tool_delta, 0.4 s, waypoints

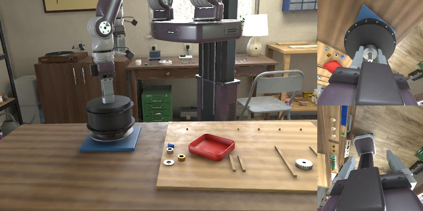R -196 165 1291, 0 100 0, -45 0 89, 94. L -179 255 857, 0 100 1, -32 -1 95, 39. Base. Camera 412, -1 32 95, 100 4 0

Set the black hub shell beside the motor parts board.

R499500500500500500500 L496501340500501501490
